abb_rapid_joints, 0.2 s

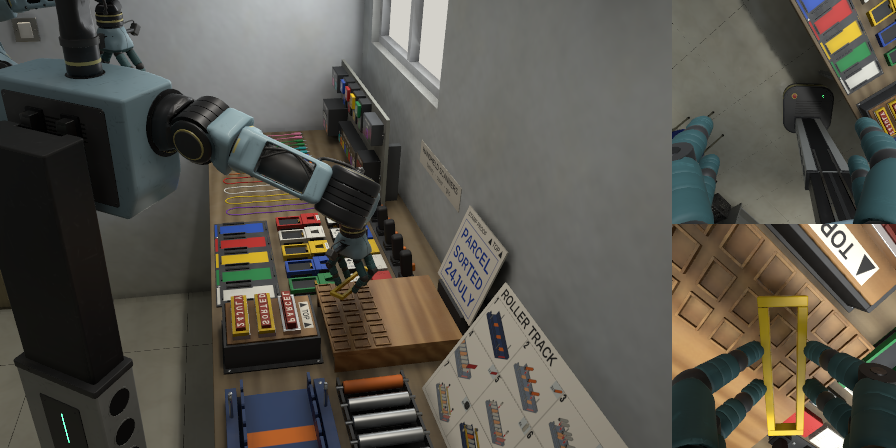R joints 12 74 -43 103 -115 65 128, 368 -401 68, 1 -1 -100, 20 98 -1, 31, tips 19 -24 130, 19 24 131, -19 24 131, -19 -23 130. L joints 139 61 -110 123 -58 98 -29, 352 212 462, 0 0 -100, 0 -100 0, 112, tips 19 66 131, 19 -66 131, -19 -66 131, -19 66 131. Torso joints 888. Base. Camera -768 -871 911, 79 36 -49, 42 -91 2
T_ROB_R: MoveAbsJ [11.7,73.8,-42.9,102.7,-115.0,65.1,127.9], vmax, fine, tool0;
T_ROB_R: g_MoveTo 31.2;
T_ROB_R: Set_thumb [18.6,-23.7,130.3];
T_ROB_R: Set_index [18.6,23.7,130.5];
T_ROB_R: Set_middle [-18.6,24.1,130.6];
T_ROB_R: Set_ring [-18.6,-23.3,130.4];
T_ROB_L: MoveAbsJ [138.6,60.6,-109.6,123.1,-58.0,97.5,-29.4], vmax, fine, tool0;
T_ROB_L: g_MoveTo 111.7;
T_ROB_L: Set_thumb [18.6,66.1,131.0];
T_ROB_L: Set_index [18.6,-66.1,131.0];
T_ROB_L: Set_middle [-18.6,-66.1,131.0];
T_ROB_L: Set_ring [-18.6,66.1,131.0];
Set_torso [887.7];
Set_base [0.0,0.0,0.0];

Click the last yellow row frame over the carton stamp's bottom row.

T_ROB_R: MoveAbsJ [6.4,80.2,-46.6,116.3,-120.0,60.3,116.9], vmax, fine, tool0;
T_ROB_R: g_MoveTo 16.0;
T_ROB_R: Set_thumb [18.6,-12.7,127.3];
T_ROB_R: Set_index [18.6,6.2,124.5];
T_ROB_R: Set_middle [-18.6,6.6,125.1];
T_ROB_R: Set_ring [-18.6,-6.8,125.4];
T_ROB_L: MoveAbsJ [138.7,60.7,-109.6,123.1,-58.0,97.5,-29.4], vmax, fine, tool0;
